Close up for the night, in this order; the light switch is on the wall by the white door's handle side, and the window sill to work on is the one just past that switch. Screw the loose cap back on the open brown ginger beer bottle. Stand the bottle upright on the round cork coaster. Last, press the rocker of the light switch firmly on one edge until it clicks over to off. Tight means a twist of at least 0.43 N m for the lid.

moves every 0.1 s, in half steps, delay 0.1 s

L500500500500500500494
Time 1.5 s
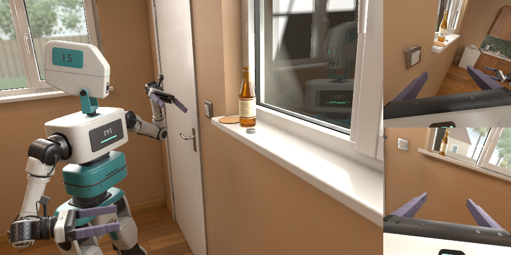C517 R432629455595507529530486406128e330662489 L474578605549529418426463443128e441630682

L505520494500502500500
L515550485500506500486
L522572469498516501500
L528578452498526499484
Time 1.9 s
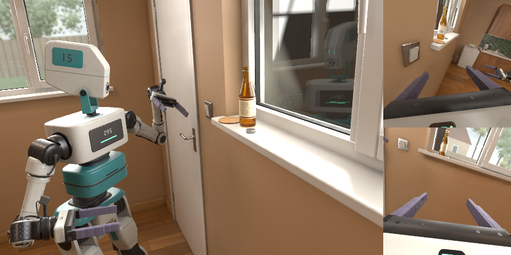C517 R432629455595507529530486406128e330662489 L476587601543529414423463448114e437641676

L529566435497532497500
L531546418497532497492
L531522406497528497500
L530502402499524496492
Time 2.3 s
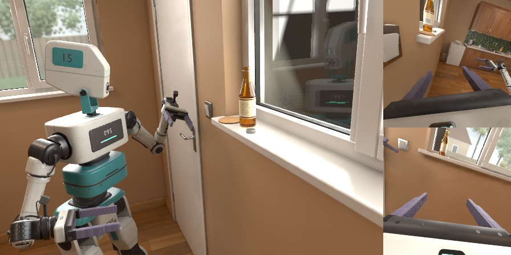C517 R432629455595507529530486406128e330662489 L482598586524526406413463467098e436647670

L528484402498516494500
L528470402498510494492e579452484
L527460405500504494500e584446474
L528454409502496493493e583442464
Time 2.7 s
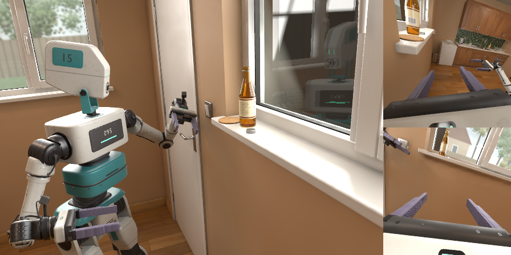C517 R432629455595507529530486406128e330662489 L489593561513525404408467479082e456635666

L531450412502486493500e579442450
L533448411504480491492e577444434
L536450415505474490500e572444419
L537454421506468492494e564444405
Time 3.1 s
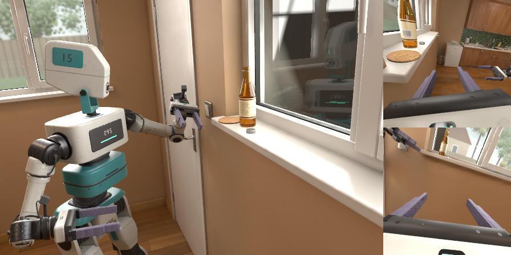C517 R432629455595507529530486406128e330662489 L494584544524527407409473469067e469626656

L540458428506464492500
L540462436506462492495
L538466445507462494500
L539470449507462494500
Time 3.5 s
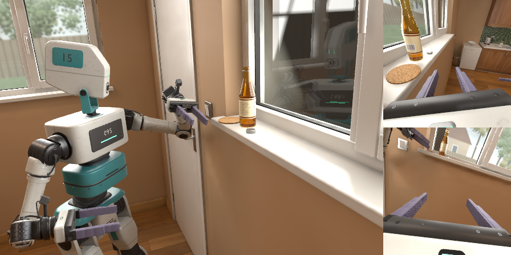C517 R432629455595507529530486406128e330662489 L502576528549530418419481445056e481614634

L541474453507462494500
L542476457507462496500
L543480461509464495500e498436428
Re500500500 L543486463509464493500e495426445
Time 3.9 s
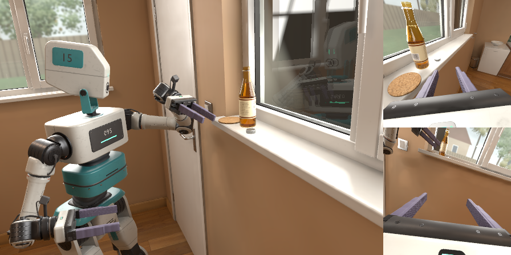C517 R432629455595507529530486406128e330662489 L511571517570533437437488423056e484601614

L549492467507464494500e491420455
L552496472507464496500e485424454
L554498478507466496500e480434452
L552506485507468496500e478452452
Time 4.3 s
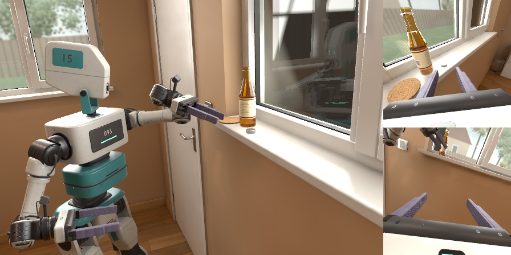C517 R432628455595507529530486406128e330662489 L522569509586533461459496409056e481584602

L540508495506478498500e482466468
L522502498502488499500e490478486
L509500502e496484499
Le501496502
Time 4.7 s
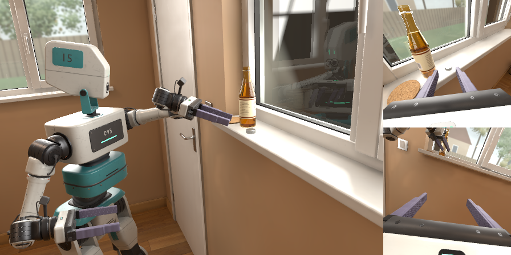C517 R432629455595507529530486406128e330662489 L529570507591532475473500404056e477576594

hold
hold
L504502499500498500491
L519506493500494500500e492488488
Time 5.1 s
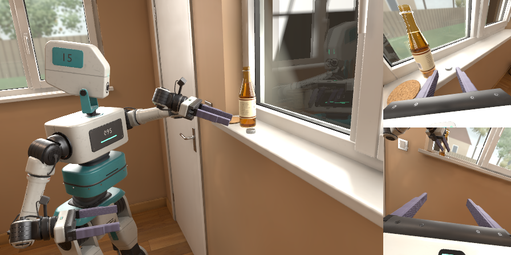C517 R432629455595507529530486406128e330662489 L529571508591533475474500404056e477576594

L537514485500488500490e484480473
L550520479500480500500e470474454
L556522478500478500500e461472443
L551518483500484500500e466484456
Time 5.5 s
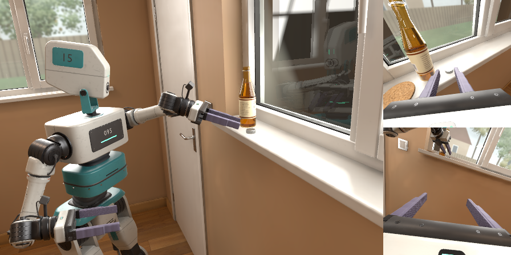C517 R432629455595507529530486406128e330662489 L539575503594533488487501401046e471570585

L545516489e480492473
L533516493498498501500e488498489
L519512494e494500493
L510506497
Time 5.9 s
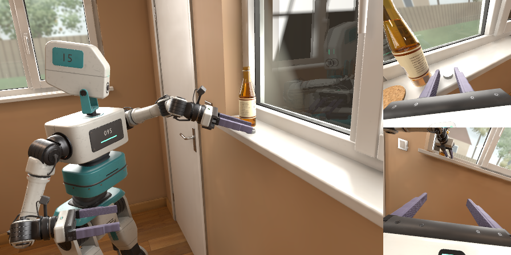C517 R432629455595507529530486406128e330662489 L547578502594533491491500400046e468570580

hold
L500500500
L500500500500502500472
hold
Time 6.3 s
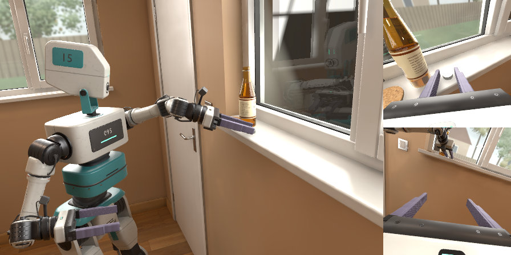C517 R432629455595507529530486406128e330662489 L547578501594533491490500401046e468570580

hold
hold
hold
hold
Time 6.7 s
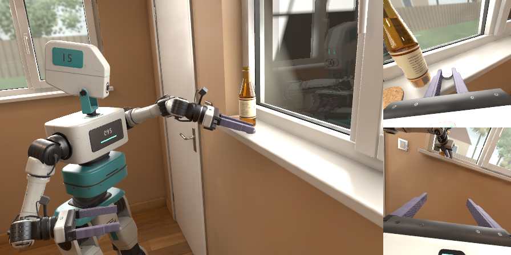C517 R432629455595507529530486406128e330662489 L547578502594533490490500401031e468570580

L498496501
L494478500
L489454499
L485430500
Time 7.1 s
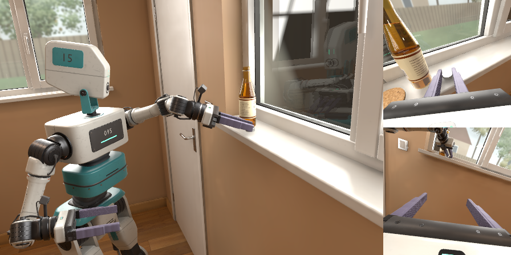C517 R432629455595507529530486406128e330662489 L547575502594533490490500401031e467569580

L485414500
L487406498500504500500
L487404498499508498500
L486404502499508498500
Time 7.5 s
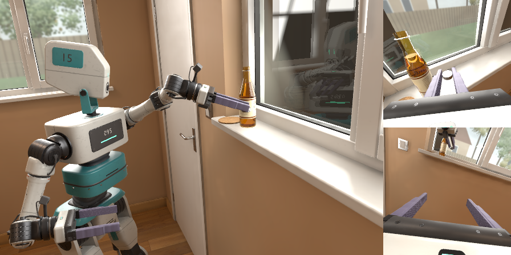C517 R432629455595507529530486406128e331662489 L543553501594533488487500401031e459558577

L486406508499508498500
L481410520499510498500
L477416536500510500500
L474428553500510500500
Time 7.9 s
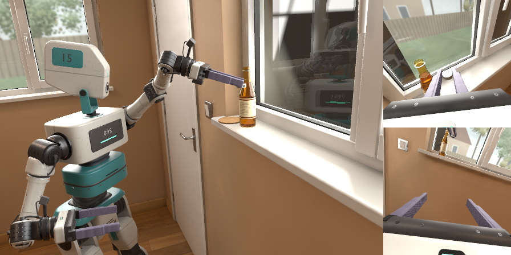C517 R432629455595507529530486406128e330662489 L539533506593532481480500402031e456549580

L468438563500510500500
L469448571500510500500
L467458574501508502500
L473470564501506502500
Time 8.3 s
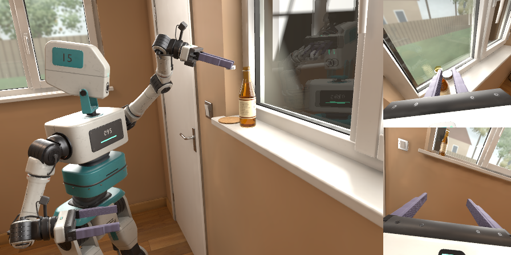C517 R432629455595507529530486406128e330662489 L532521521591532474473500404031e462543599

L478482548
L487492529500502500500
L496496514
hold
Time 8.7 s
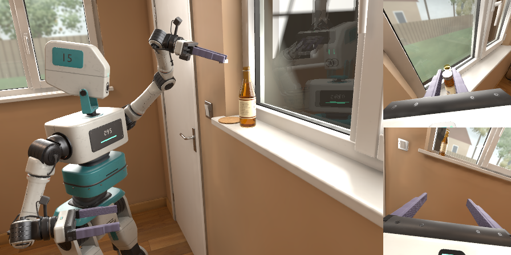C517 R432629455595507529530486406128e331662489 L528518529590532472470500404031e464542607

hold
hold
hold
L519504494497500488500
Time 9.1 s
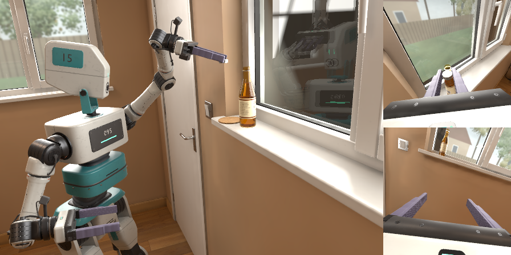C517 R432629455595507529530486406128e330662489 L528518529591532472471500404031e464542607

L537508489493500477500
L542510488492500471500
L538508489489500470500
L534506488489500470500
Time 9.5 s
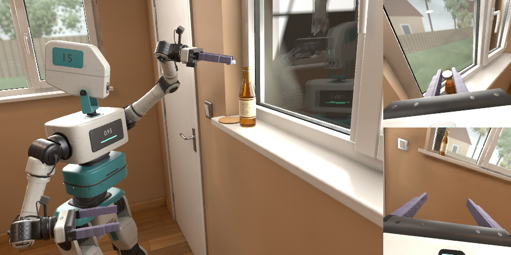C517 R432629455595507529530486406128e330662489 L537520526595511471471500404031e470549612

L534506488491500469500
L535504490492500473500
L533504491493500477500
L525504493496500487500
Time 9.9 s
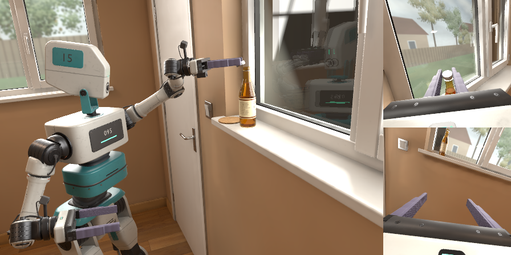C517 R432629455595507529530486406128e330662489 L544521524595490471471500404031e475555613

L515506494e499500498
L511504495501500504500e493488498
L512502497503500510500e490484495
L510502499506500521500e485478485
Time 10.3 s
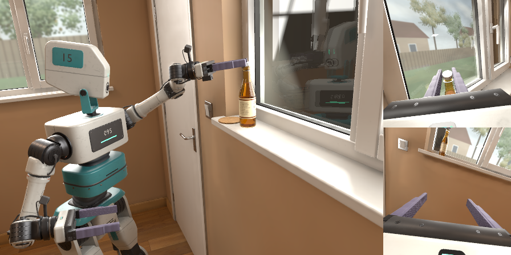C517 R432629455595507529530486406128e330662489 L547522523595491471471500404031e474554612

L508504500509500531500e481476476
L503506497510500535500e476474467
L501506498511500532500
L500506500508500529500
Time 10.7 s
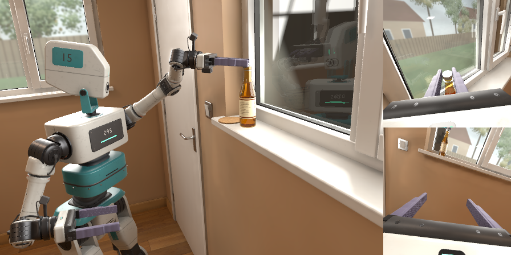C517 R432629455595507529530486406128e330662489 L549523522594517471471500404031e469548605

L498506501507500525500
L498508501505500517500
L498506501503500512500
L500502500
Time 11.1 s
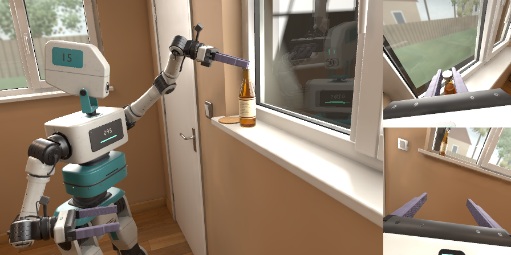C517 R432629455595507529530486406128e330662489 L548524522591532472471500404031e464546599

hold
hold
L500502500501500502521
hold
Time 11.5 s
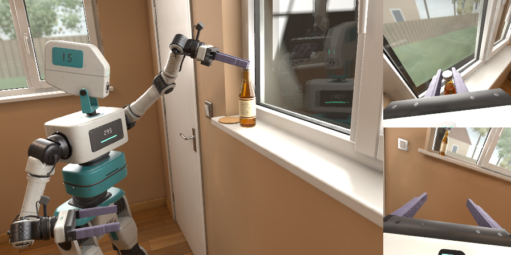C517 R432629455595507529530486406128e330662489 L548524522591532472471500404031e464545598

hold
L500502500500500500500
hold
L501498502
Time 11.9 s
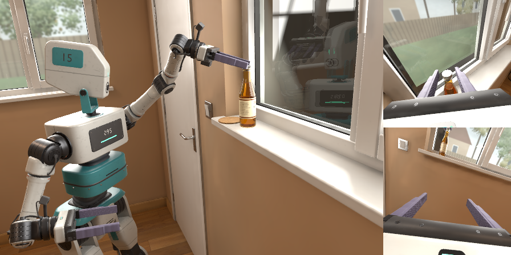C517 R432629455595507529530486406128e330662489 L548524522590532472471500404052e464546598

L501504502501500502529
L501534502502496506500
L502570501503490510519
L506594500503486516500
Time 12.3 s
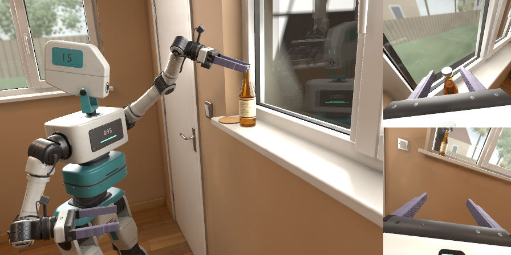C517 R432629455595507529530486406128e330662489 L548532523590536476474500403092e466548599

L508606500504484520500
L508610498505486517500
L510606499503490512500
L513592501502494506500
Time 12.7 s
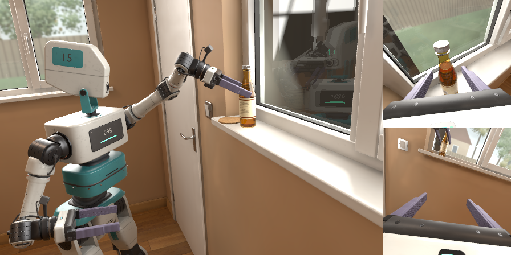C517 R432629455595507529530486406128e330662489 L551556522587547486484500401093e470555597

L510572499
L503538497
L499512498
hold
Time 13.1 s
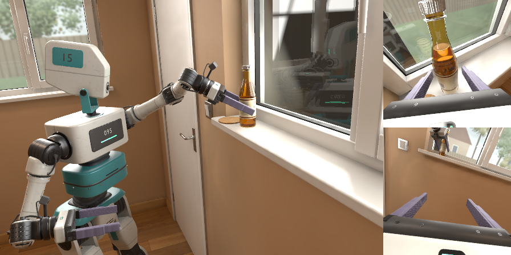C517 R432629455595507529530486406128e330662489 L552566522587548487485500401093e473559598

hold
L500498500499500502460
L500498500499500502460
L500498500500500500460
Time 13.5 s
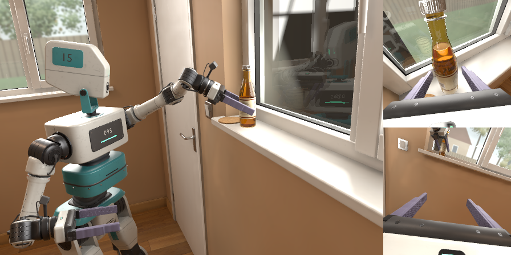C517 R432629455595507529530486406128e330662489 L552566522586549487485500401091e473559598

L500500500500500500460
L500500500500500500475
hold
R503500503498500501491 L498496501
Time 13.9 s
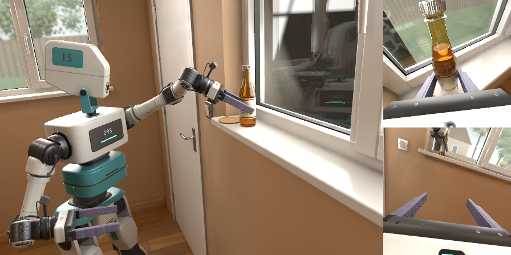C517 R432629455595507529530486406128e330662489 L552566522586549487485500401060e473559598

R522498519489500505500 L491480496500502500500
R541498534480498510483 L475462493500504500500
R545496541472496512500 L446454484499512498500
R541496540469496515488 L416464474499520498500
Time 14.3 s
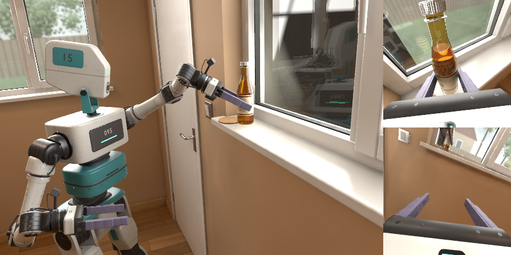C517 R439628461594517529533475409111e332660485 L546560520586549483481500402060e472556599

R538496539469494515500 L404484469499526498500
R538496537469492515493 L401506466500530500500
R537496535469492515500 L406532463500532500500
R533494534470490517493e537464433 L413550458500532500500
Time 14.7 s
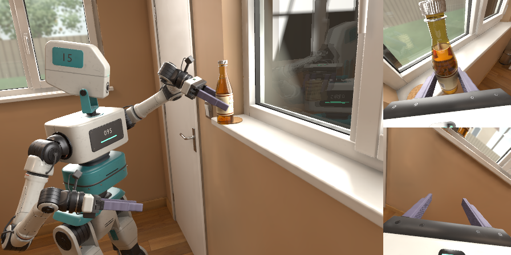C517 R448628470589536527541459419096e336654472 L525562512580548465460500409060e474556607

R530492533470488517500 L422566460500534500500
R530492531470488517494 L430574466501536502500
R528490532471486517500 L439582476501536502500
R525488530471486517493 L444584487500536500500
